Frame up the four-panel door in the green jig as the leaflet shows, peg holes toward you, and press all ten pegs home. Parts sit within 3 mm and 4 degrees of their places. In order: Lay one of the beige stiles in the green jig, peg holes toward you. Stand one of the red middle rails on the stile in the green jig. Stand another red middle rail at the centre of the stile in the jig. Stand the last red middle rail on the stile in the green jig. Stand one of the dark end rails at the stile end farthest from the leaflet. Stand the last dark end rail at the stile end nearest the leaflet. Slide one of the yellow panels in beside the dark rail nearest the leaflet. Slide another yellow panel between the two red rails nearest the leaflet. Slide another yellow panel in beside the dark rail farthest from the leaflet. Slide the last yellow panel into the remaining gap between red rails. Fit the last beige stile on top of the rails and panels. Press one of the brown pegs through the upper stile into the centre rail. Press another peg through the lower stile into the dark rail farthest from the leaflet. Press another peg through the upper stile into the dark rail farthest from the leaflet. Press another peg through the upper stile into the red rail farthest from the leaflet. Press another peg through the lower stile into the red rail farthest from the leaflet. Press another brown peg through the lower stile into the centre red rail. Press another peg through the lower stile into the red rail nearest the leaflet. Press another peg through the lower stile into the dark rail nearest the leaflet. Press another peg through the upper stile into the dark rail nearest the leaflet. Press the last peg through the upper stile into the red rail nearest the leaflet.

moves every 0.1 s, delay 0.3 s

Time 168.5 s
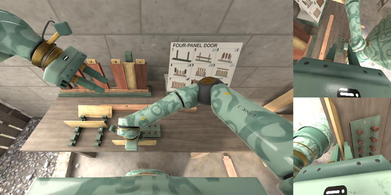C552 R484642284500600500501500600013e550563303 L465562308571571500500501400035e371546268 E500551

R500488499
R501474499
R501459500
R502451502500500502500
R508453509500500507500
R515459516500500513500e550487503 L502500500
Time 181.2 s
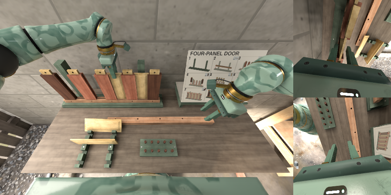C552 R557597300476597500500500600035e632544260 L457589356499600501500501400026e410532301 E500551

R448510488501500495500 L506475471499500487500
R447510488500500496500 L507481464499500484500
R448510489500500496500 L508485461500500483500
R449510489500500496500 L508484460500500482504
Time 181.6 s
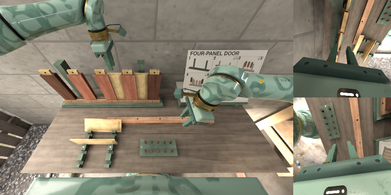C552 R536602295484599500501500600032e616548283 L458574352506600501500501400029e406525298 E500551

R449510488500500495500 L509484460500501482500
R449510488500500495500 L509484460499501482500
R450510489501500496500 L508484461499500482500
R451510489501500496500 L508483460499500481500
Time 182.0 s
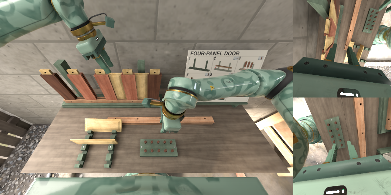C552 R513606290490600500501500600032e591552300 L462566337530595502501502400033e391529290 E500551

R460508491500499497500 L509483460499500482500
R471505493500499498500 L508484463499500483500
R486502497 L507487470500501486500
R496500499 L505490478500501490500
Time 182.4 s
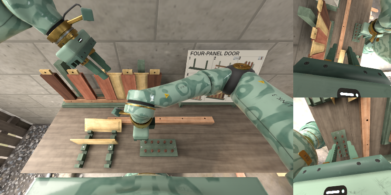C552 R492611285498600501501499600032e562554306 L465559320553584502501502400033e380536280 E500551

L504494488499500494500
hold
hold
hold
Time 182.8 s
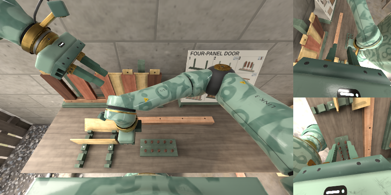C552 R484612283500600500500500600032e553554306 L468553307570572502501502400033e373541270 E500551

hold
B500505500
R500500500 B500514500
B501524500
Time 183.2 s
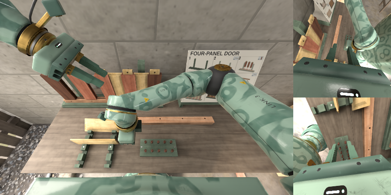C552 R484612283500600500500500600032e553554306 L468553307571571501501501400033e373541270 E500551

B501532500
L498500500 B501539500
B501545501
B501548501
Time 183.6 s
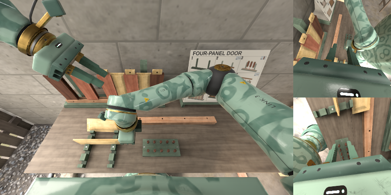C551 R483612283500600501500499600032e553554306 L468553307570571501501501400033e372541270 E500551

B501550500
B501549500
B501546501
B501541501
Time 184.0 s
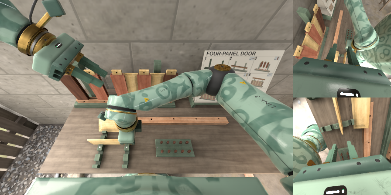C552 R484612283500600500500500600032e553554306 L468553307571571501501501400033e372541270 E500551

B500534500
B500525500
B500517500
hold
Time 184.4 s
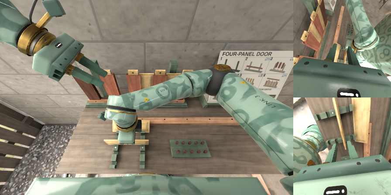C552 R484612283500600500500500600032e553554306 L468553307571571501501501400033e373541270 E500551

hold
hold
hold
hold
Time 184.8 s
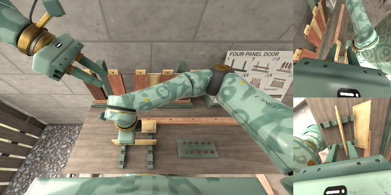C552 R484612283500600500500500600032e554554306 L468553307571571501501501400033e373541270 E500551

R500508500
R501516500
R500524500
R499528500
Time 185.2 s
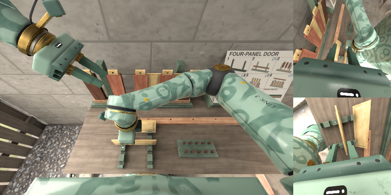C552 R484612283500600500500500600032e553554306 L468553307571571501501501400033e373541270 E500551

R499526500
R500520500
R501511499
hold
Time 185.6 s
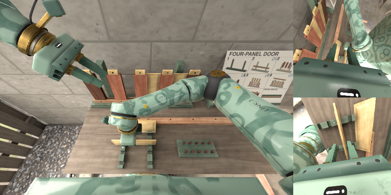C552 R483622284500600500500500600032e553560304 L468553307571571501501501400033e373541270 E500551

hold
hold
R500507500
R500515500
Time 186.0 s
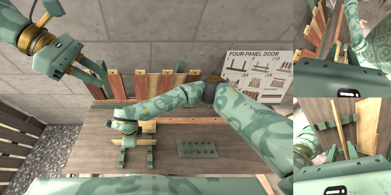C552 R483627284500600501500499600032e553563304 L468553307571571501501501400033e373541270 E500551

R500520500
R500521500
R500520499
R501517499
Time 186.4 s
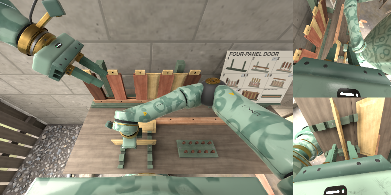C552 R483631284500600500500500600032e553564303 L468553307571571501501501400033e373541270 E500551

R501510500
hold
R500500500
R500499499500500500468
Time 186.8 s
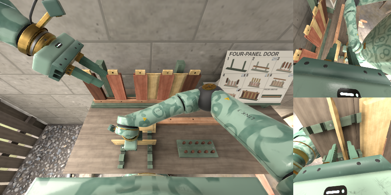C552 R484640284500600500500500600032e553570301 L468553307571571501501501400033e373541270 E500551

hold
hold
R500500498
hold
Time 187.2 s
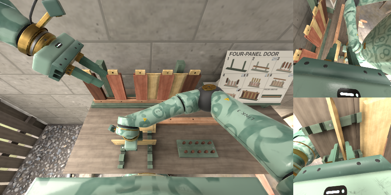C552 R484640284500600501500499600014e553570301 L468553307571571501501501400033e373541270 E500551

hold
R500488498
R500474498e502489504
R500460499
R502451502500500502500
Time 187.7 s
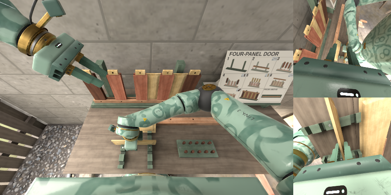C552 R484639284500600501500499600013e553570301 L468553307571571501501501400033e373541270 E500551

R509452509500500508500
R516460516500500513500 L502500500
R522468521499500517500 L510502502
R524472524499500519500 L519505505
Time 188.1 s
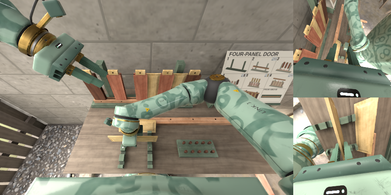C552 R484622285497600501500499600013e555562304 L468553307571571501501501400033e373541270 E500551

R524476524500500519500 L529508510
R523476524500500519500 L536509512
R523475524500500520500 L532508510
R523475523500500520500 L524506507
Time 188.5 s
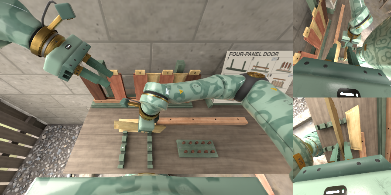C552 R493609294472596500500500600013e578559303 L473555308571571501501501400033e375542274 E500551

R523475522500500519500 L512503504
R522476522500500518500
R518480519500500515500
R513485513500500512500 L500499499
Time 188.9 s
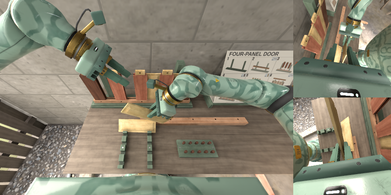C552 R503598304446584500500500600013e602561292 L486558312570571501500501400033e383543284 E500551

R507491507
R502497502500501502500
hold
hold
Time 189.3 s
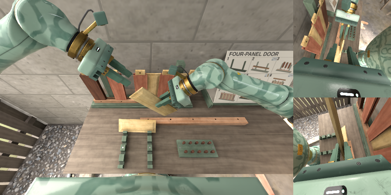C552 R511590311430571500499500600013e614563281 L486558313571571501501501400033e384543285 E500551

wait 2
L507505499
L514511499
L519516499500501500500
L520518499
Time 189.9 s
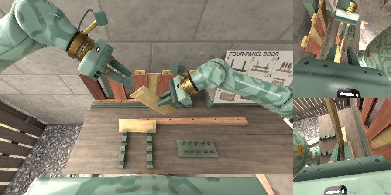C552 R511590311429571500500500600013e614563280 L486558313571571501501501400033e384543285 E500551

L518517499
L515514499
L509508499
hold
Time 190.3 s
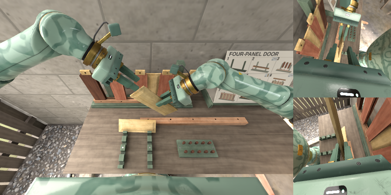C552 R510590311429571500500500600013e614563280 L493565312570571500500501400033e389546289 E500551

hold
L499499499500500500467
hold
hold
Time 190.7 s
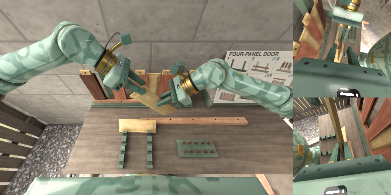C552 R510590311429571500500500600013e614563280 L497569312570571501500501400033e392548291 E500551

hold
hold
hold
R500499499500499500522
hold
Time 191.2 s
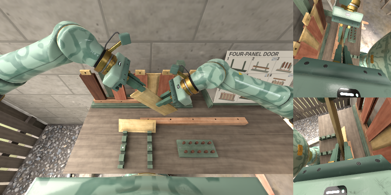C552 R511590311429571500500500600013e614563280 L497568312570571500500501400006e392548291 E500551

R500499500500500500500
hold
R503496499
R510490499
R521484499500500499500 L495496500500500501500
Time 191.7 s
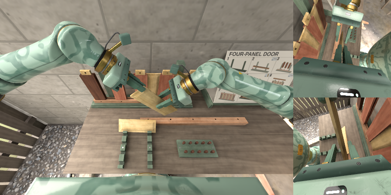C552 R511590311429571500500500600035e614563280 L497569312570571500500501400006e392548291 E500551

R533480498500500497500 L487490502500500505500
R542485496500500494500 L477481505501500510500
R548498494500500490500 L467473508500500515500
R550508493500500487500 L460469511500500518500
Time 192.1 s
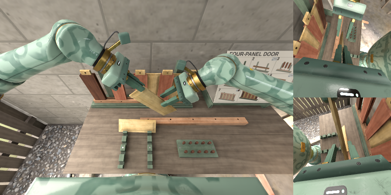C552 R517585311430572500500500600035e617560278 L496568312569572500500501400006e392548291 E500551

R551512492499499486500 L458468515500499519500
R551513492499499486500 L458467520500499519500
R552514492500500485500 L460467524500500518500
R553514492500500485500 L461468528500500518500
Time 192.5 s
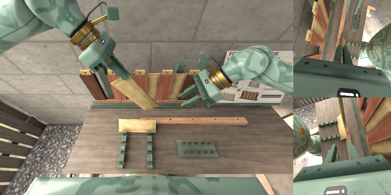C552 R537585309442581501500499600035e627553268 L481556317551586501500501400006e390534290 E500551

R552513492499500485500 L463471532500500517500
R545511493499500487500 L465471536501500516500
R535509495500500489500 L466472538501500515500
R522505497500500493500 L469476538501500514500
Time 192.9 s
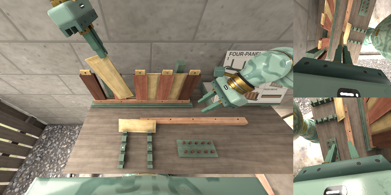C552 R562591306461592500500500600035e634546254 L462542330524597500500500400006e395513288 E500551

R509502498 L473480539501500513500
L479488537501500510500
L489498531501500506500
L495503521
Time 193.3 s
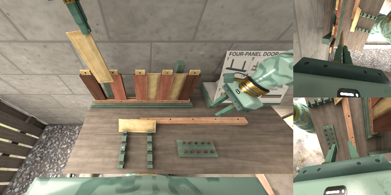C552 R572594304471596500500500600035e636545249 L450533344506600500500500400006e404502288 E500551

L498502510
R500499499
hold
hold
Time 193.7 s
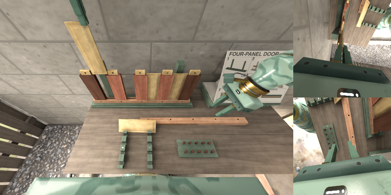C552 R572594304471596500500500600035e636545249 L445531355499600500500500400006e417499292 E500551

L501500501500499501500
L502501501500499502500
L502500501500500502500
hold
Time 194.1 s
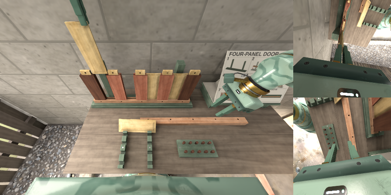C552 R572594304471596500500500600035e636545249 L445531355498600501500501400006e418499292 E500551

L500499499
hold
hold
hold
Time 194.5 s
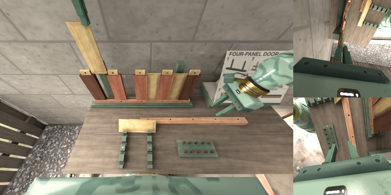C552 R572594304471596500500500600035e636545249 L446532356497600501500501400006e419499293 E500551

L500502499
L499504499
L499505499
L499505499
L500505499
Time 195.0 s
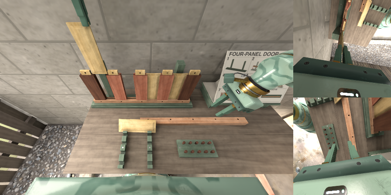C552 R572594304471596500500500600035e636545249 L446532355497600501500501400006e418499293 E500551

L500504499
L500503499
hold
L500500499
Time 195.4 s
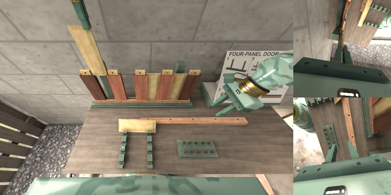C552 R572594304471596500500500600035e636545249 L446535355497600501500501400006e417500293 E500551

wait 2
L500509499
L500519499
L499528500
L500533500
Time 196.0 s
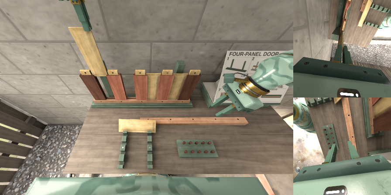C552 R572594304471596500500500600035e636545249 L446536355497600501500501400006e416501293 E500551

L500536499
L500536499
L500536500
L500537500
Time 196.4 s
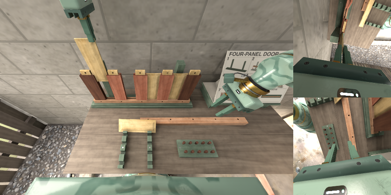C552 R572594304471596500500500600035e636545249 L446547356497600501500501400006e411507294 E500551

L500536499
L500535499
L500536499
L500535499
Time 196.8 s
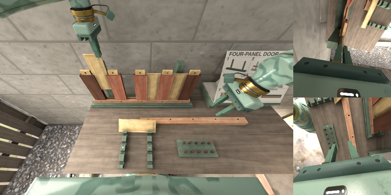C552 R572594304471596500500500600035e636545249 L446563356497600501500501400006e407516296 E500551

L500529499
L500522499
L500515500
L500509500
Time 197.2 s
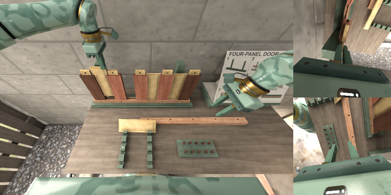C552 R572594304471596500500500600035e636545249 L446579356497600501500501400006e404524298 E500551

L500504499
hold
R500500500
hold
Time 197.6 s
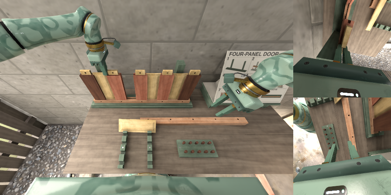C552 R572594304471596500500500600035e636545249 L446586356497600501500501400006e404528298 E500551

L500499500
hold
hold
hold
R490503500500500499503 L500500499500500500510
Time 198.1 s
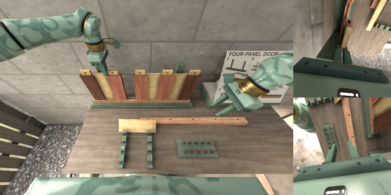C552 R572594304471596500500500600035e636545249 L446586356497600501500501400006e404528298 E500551

R477508501500500498509 L500498499500500500509
R464513502500500496500 L499491500
R455516502500500495516 L499482500
R451517502501500495500 L500470500
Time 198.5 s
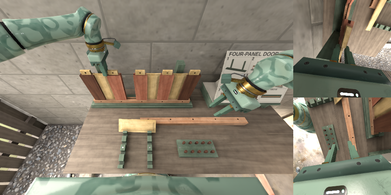C551 R569595304472596500500500600035e635545251 L446586356497600501500501400016e404528298 E500551

R449517502501500496511 L501462498500500499503
R449517502501500496500 L504465489500500495500
R450518502500500496506 L508474479500500490505
R449518503500500495500 L511485470500500486500
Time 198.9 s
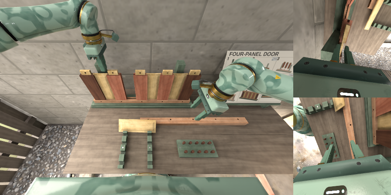C552 R550602305479598500500500600058e627552267 L446577356497600501500501400015e404524297 E500551

R449517503501500495506 L514493465500500483505
R449517502501500496500 L516496462500500482500
R450518502500500496500 L516496462500500482505
R451518502500500496500 L516496462499500482500
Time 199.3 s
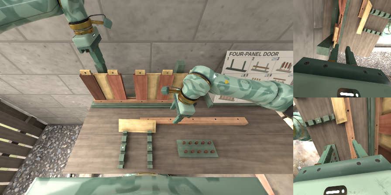C552 R528610307486599500500500600070e610559286 L450568346513599501500501400028e398521293 E500551

R450517503501500496500 L515496462499500481500
R450517503501500496500 L515495462500500481500
R450518503501500496500 L515495462500500481500
R456524502500500496500 L515495462499501481500
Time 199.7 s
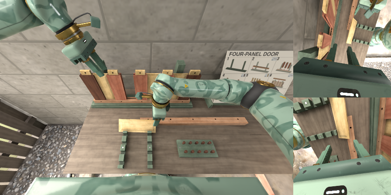C552 R507618307492600500500500600069e586564299 L457566331538593501501501400032e385529284 E500551

R465529502500500497500 L515495465499501482500
R480529501e475509496 L512495472500500486500
R493526501501500500500 L509496479500500489500
R500516501 L505498488
